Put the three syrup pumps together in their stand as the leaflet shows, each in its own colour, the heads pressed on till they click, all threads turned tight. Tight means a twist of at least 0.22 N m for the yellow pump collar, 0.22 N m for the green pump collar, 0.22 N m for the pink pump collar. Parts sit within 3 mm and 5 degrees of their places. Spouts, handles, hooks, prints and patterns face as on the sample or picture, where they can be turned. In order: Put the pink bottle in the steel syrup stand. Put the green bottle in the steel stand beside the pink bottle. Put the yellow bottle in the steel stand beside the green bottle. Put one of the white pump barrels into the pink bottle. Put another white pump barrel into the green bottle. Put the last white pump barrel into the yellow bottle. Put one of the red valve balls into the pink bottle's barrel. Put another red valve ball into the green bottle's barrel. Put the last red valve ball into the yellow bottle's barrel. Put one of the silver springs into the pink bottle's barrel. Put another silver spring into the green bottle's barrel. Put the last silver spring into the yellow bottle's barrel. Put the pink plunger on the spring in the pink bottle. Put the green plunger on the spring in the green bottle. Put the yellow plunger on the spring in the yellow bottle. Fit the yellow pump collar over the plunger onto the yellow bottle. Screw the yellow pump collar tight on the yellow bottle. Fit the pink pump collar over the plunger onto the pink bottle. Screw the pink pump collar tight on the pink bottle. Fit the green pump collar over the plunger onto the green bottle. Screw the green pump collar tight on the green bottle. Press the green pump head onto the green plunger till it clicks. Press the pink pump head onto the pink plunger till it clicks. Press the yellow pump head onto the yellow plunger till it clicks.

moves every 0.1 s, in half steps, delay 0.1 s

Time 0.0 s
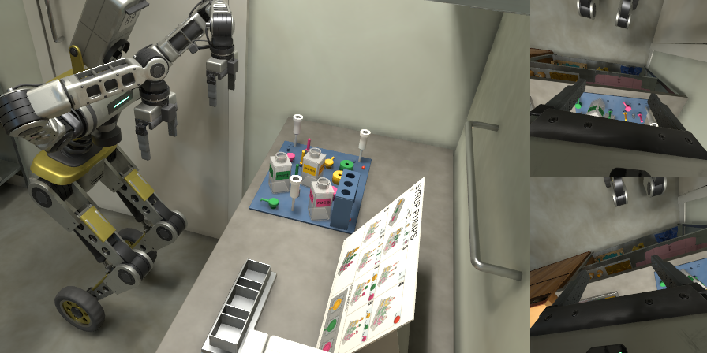C537 R441669502500600500539500592110e380627466 L475669572500600500539500592110e464628642

hold
R500496500 L500496500
R500486500e500486500 L500486500e500486500
R500474500e500472500 L500474500e500472500
R500462500e500462500 L500462500e500462500
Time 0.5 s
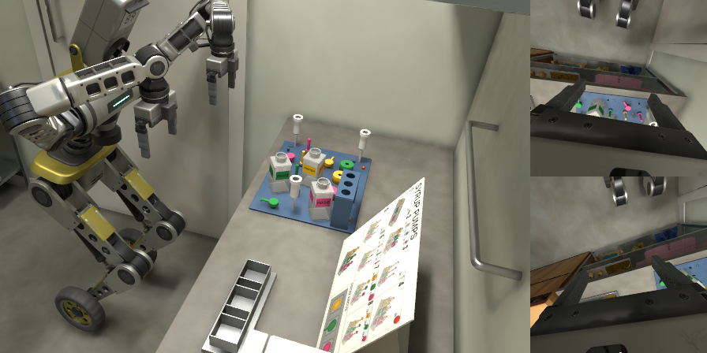C537 R441666502500600500539500592110e380626466 L476667572500600500539500592110e464627642

R500452500e501458501 L500452500e499458499
R500448500e501456501 L500448500e499456499
R500454500e500458500 L500454500e500458500
R500460500e500458500 L500460500e500458500
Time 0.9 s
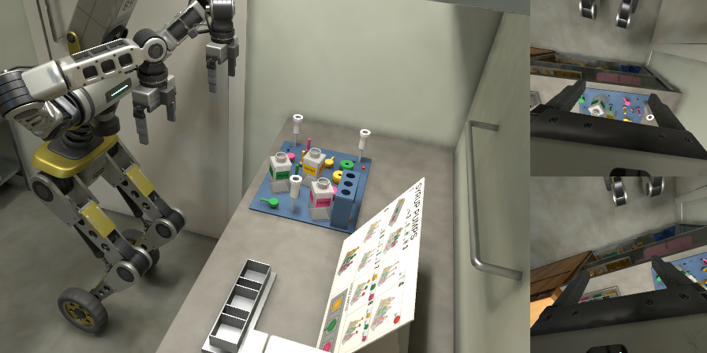C537 R441656502500600500539500592110e380617466 L475657572500600500539500592110e463618642

R500462500e500458500 L500462500e500458500
R500460500e500458500 L500460500e500458500
R500458500e500458500 L500458500e500458500
R500456500e500458500 L500456500e500458500
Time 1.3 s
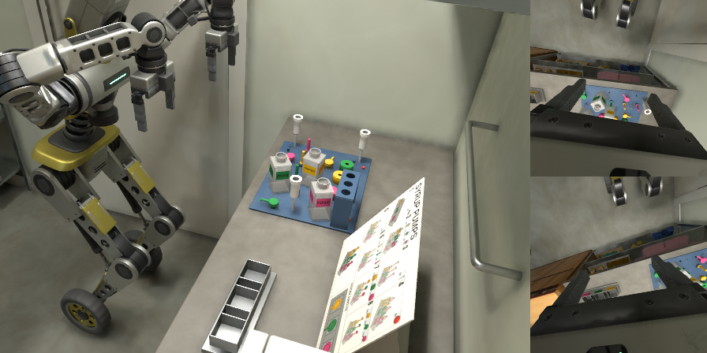C537 R441647502500600500539500592110e380608466 L475648572500600500539500592110e463609642

R500458500e500458500 L500458500e500458500
R500460500e500458500 L500460500e500460500
R500460500e500460500 L500460500e500460500
R500460500e500460500 L500460500e500460500
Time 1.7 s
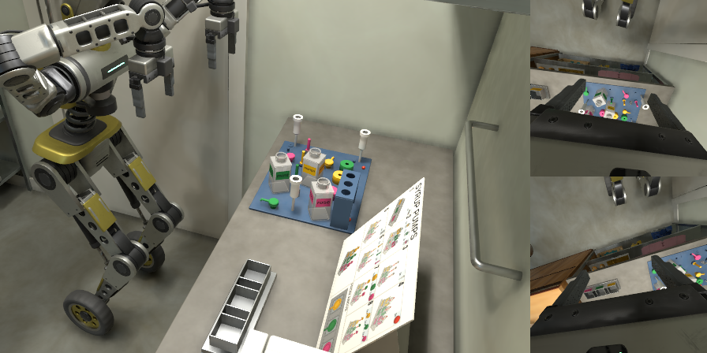C537 R441638502500600500539500592110e380599466 L475639572500600500539500592110e463599642

R500464500e499460499 L500464500e501460501
R500474500e500462497 L500474500e503462503
R500486500 L500486500
hold
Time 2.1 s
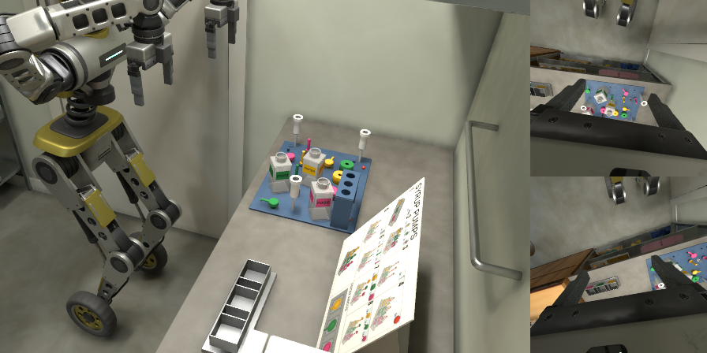C537 R441631502500600500539500592110e380590466 L475632572500600500539500592110e464591642

hold
hold
hold
hold
B500500497
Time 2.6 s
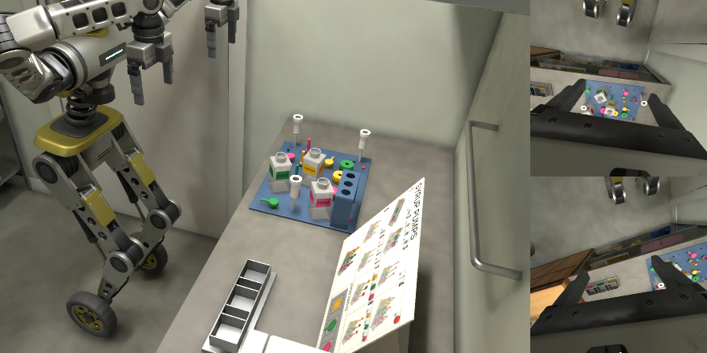C537 R441631502500600500539500592110e380590466 L475632572500600500539500592110e464590642

B501500490
B503500481
B504500471
R500500497 B506500462
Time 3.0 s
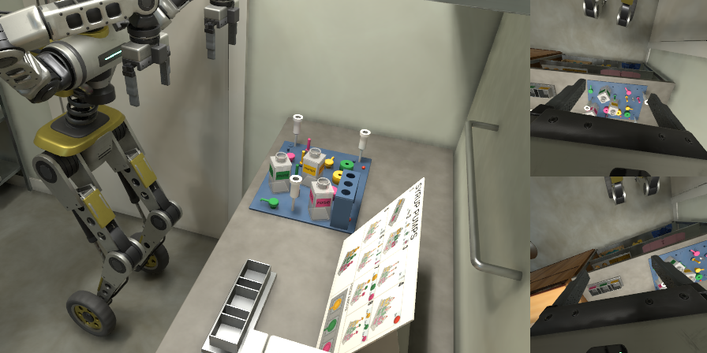C537 R439631499500600500543500590110e377589466 L476632568500600500543500590110e466590639

R499500499 L499500499 B507500453
R499500499 B508499445
L500500497 B508499438
B509499432
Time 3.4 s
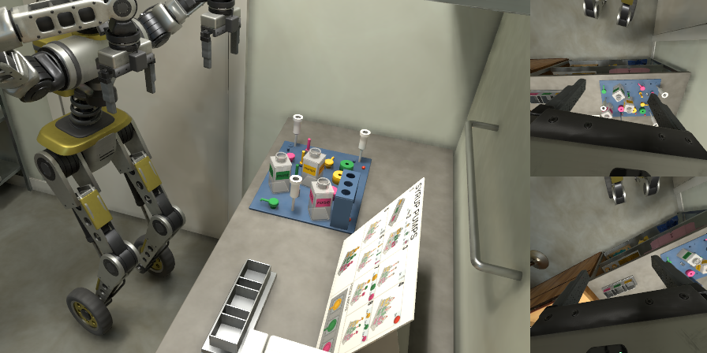C537 R429631489500600500556500583110e364590465 L476632551500600500556500583110e476590625

B510500427
R500500500 B511500423
B511499421
B511499419
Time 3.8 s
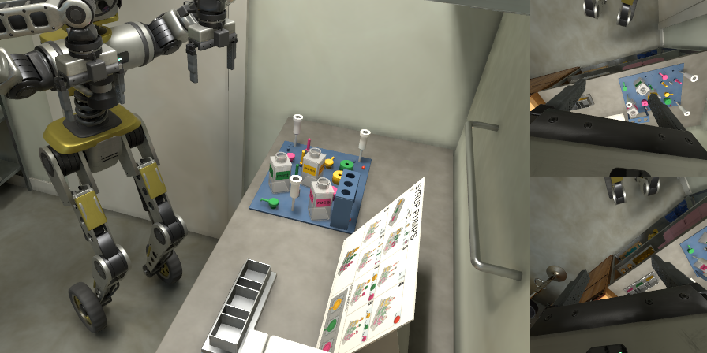C537 R412631477500600500573500568110e344590468 L472632527500600500573500569110e487590600

B511499419
B511499420
B511499422
B510499425
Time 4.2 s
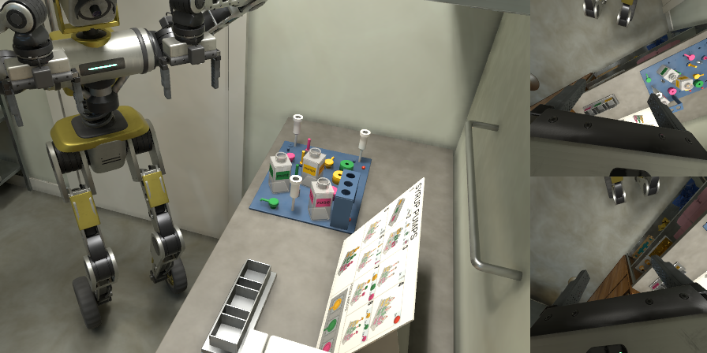C537 R390631468500600500587500549110e322590476 L460632503500600500587500549110e493590569

B509499429
B509500435
B508500442
B507500449
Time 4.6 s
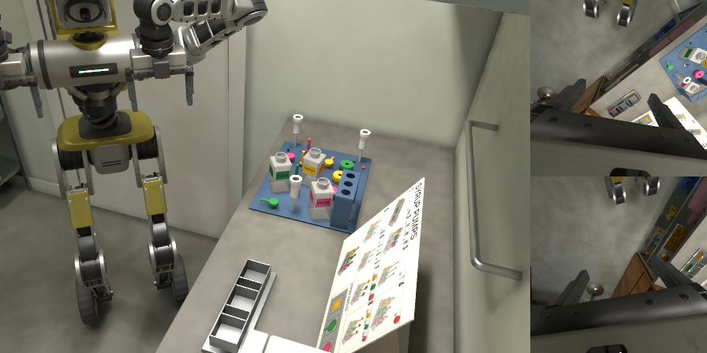C537 R370631466500600500595500530110e305590488 L447632485500600500595500530110e493590542

B506500457
B505500466
L501500501 B503500476
R503500500 B502500485
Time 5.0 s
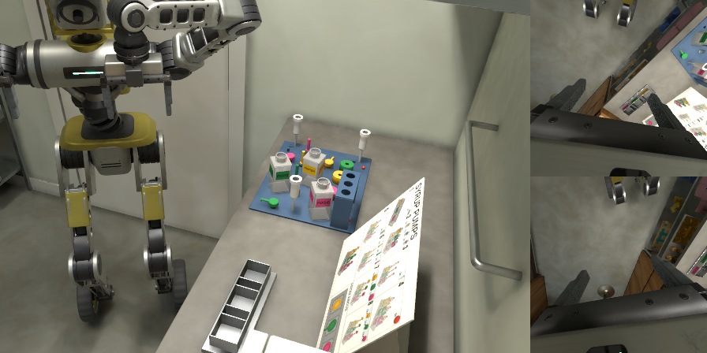C537 R359631466500600500598500518110e296590497 L437632476500600500598500518110e489590525

L503500503 B502500495
L503500500 B506500508
L501500499 B515500522
R503500497 B527500536
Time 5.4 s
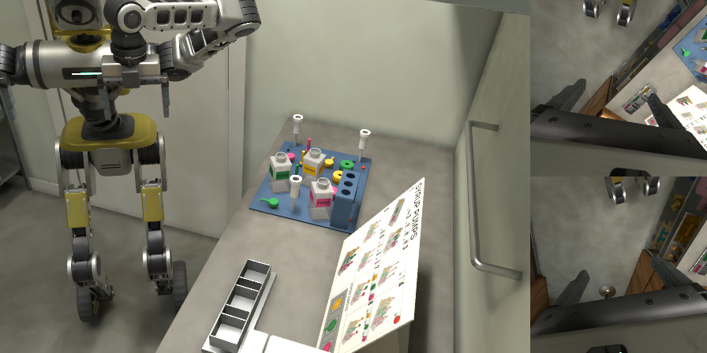C537 R360631464500600500598500518110e295590497 L438631475500600500598500518110e489590522

L503502497 B537501548
B544502559
B549503567
R503500500 B553504572
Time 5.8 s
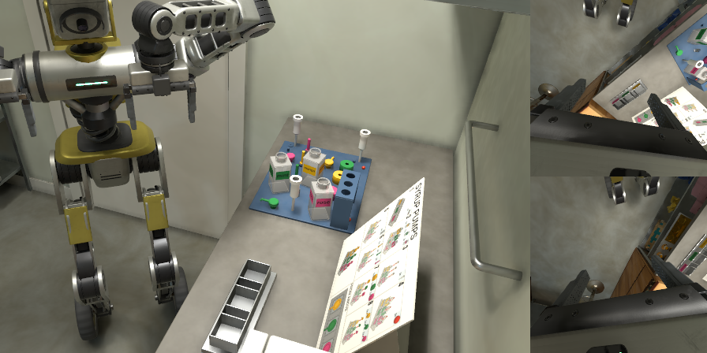C537 R379631445500600500594500533110e309590471 L454632467500600500594500533110e497590523

B555504574
B554504573
L501500501 B551504570
B547503564
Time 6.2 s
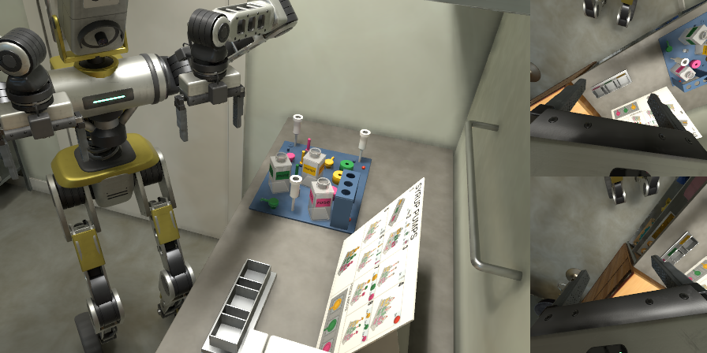C537 R412631424500600500585500553110e337589434 L480632462500600500585500553110e509590526

B540502555
B532501543
B522501530
R496498501 L497498500 B512500516
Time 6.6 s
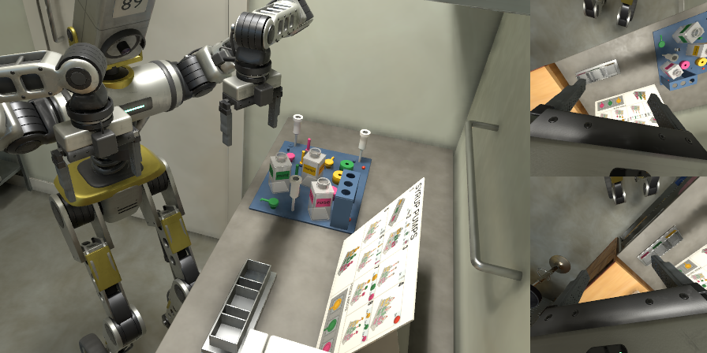C537 R437631413500600500576500565110e364589410 L499632462500600500576500565110e518590530

hold
hold
L497500500
hold
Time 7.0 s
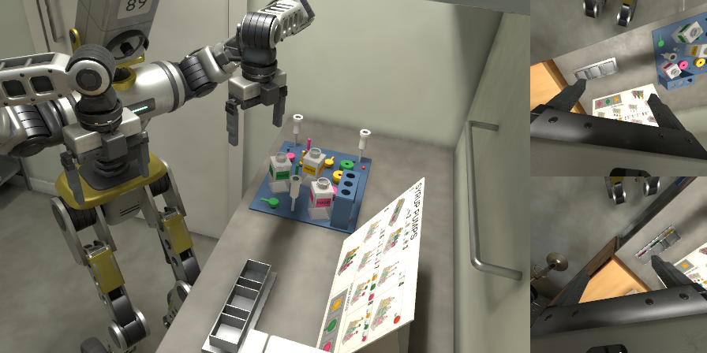C537 R439631413500600500575500566110e369590406 L500632462500600500575500567110e520590530

hold
hold
hold
L514518514500492500460
L531538529500482500460
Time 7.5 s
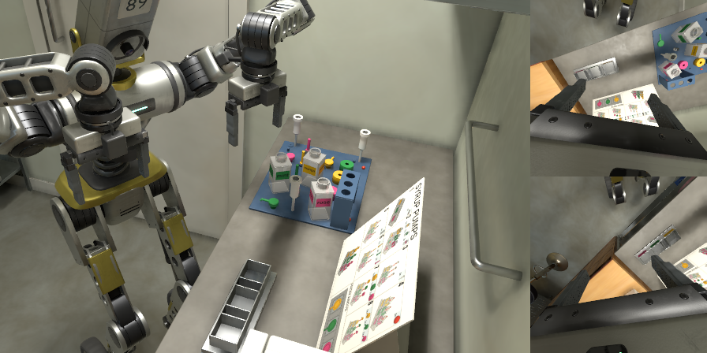C537 R439631413500600500575500566110e369590406 L501632462500600500575500567110e520590530

L549558545500472500468
L560570556500466500500
L565578562500464500500e525548575
L565580565500462500500e520552575
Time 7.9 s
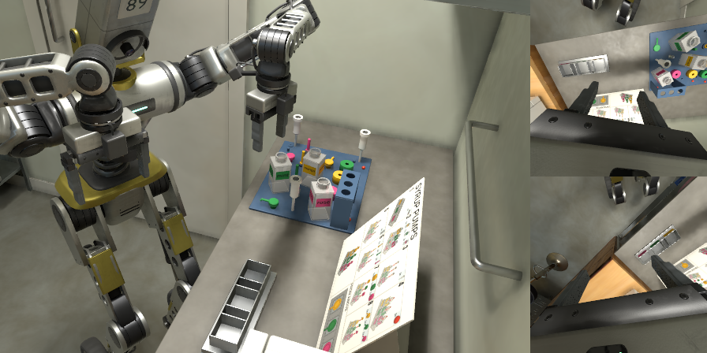C537 R439631412500600500575500566110e369590406 L510643471500600500561500579069e525598541

L564580564500462500500e514554572
L565580562500462500500
L567580564500462500500
L567582564500462500500
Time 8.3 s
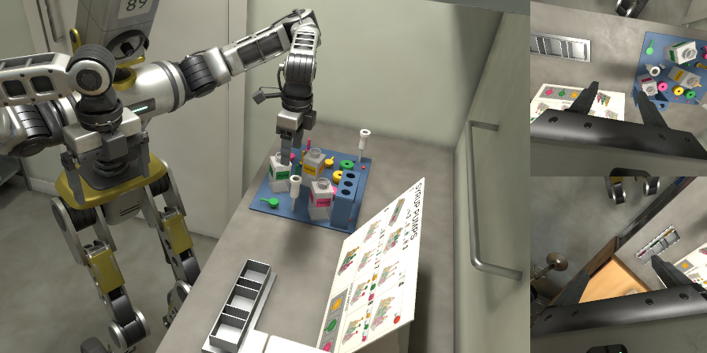C537 R439631413500600500575500566110e369590406 L524661484500600500536501593069e528610557

L565582562501462499500
L565580562501462499500
L564578561501464499500
L561572558500466500500e486556544
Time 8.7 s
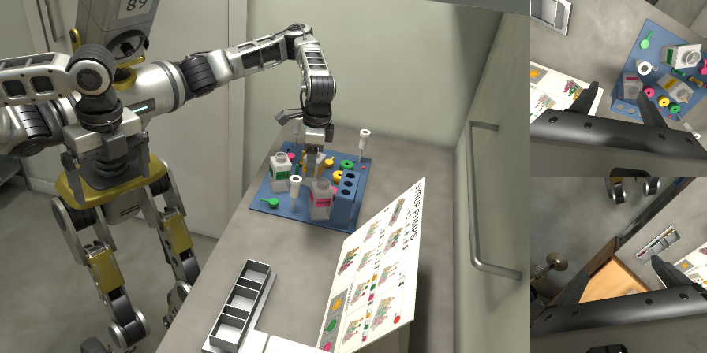C537 R439631412500600500575500566110e369590406 L538679498500600500508500600069e527624570

L547556546500474500500
L532538533501482499500
L517518514500490497500
L506506503
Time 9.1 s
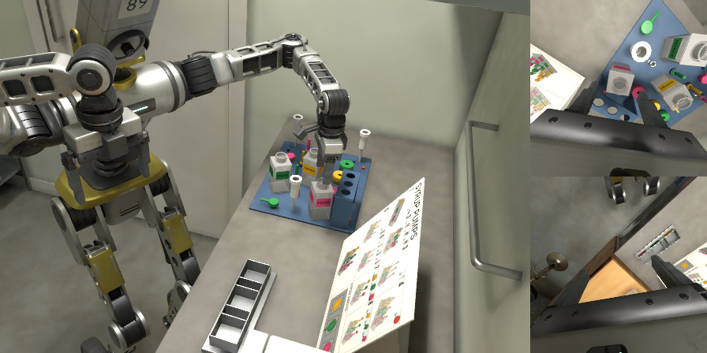C537 R440631413500600500575500566110e369590406 L548691509500600500488500599069e525632576

L499500499500500500500
L499500499
L500504500
L500524500
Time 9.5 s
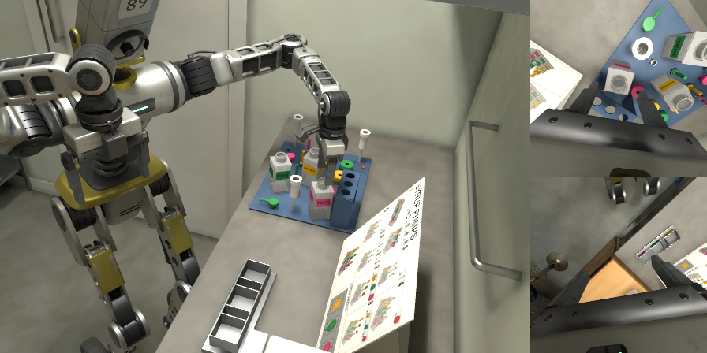C537 R439631413500600500575500566110e369590406 L549692509500600500486500599069e525632577

L500546500
L500562500
L500564500
L500554500
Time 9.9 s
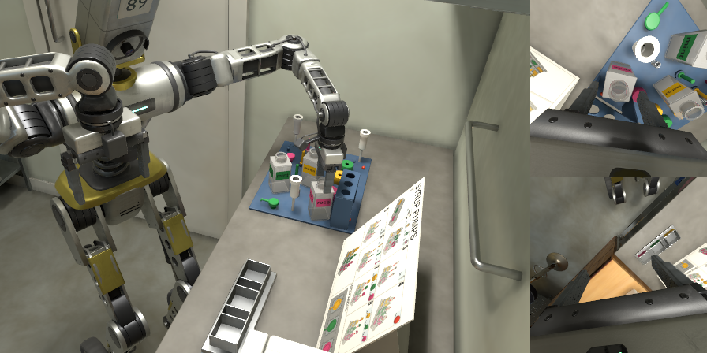C537 R439631413500600500575500566110e369590406 L549701509500600500486500599069e525633576

L500538500
L500520500
hold
hold
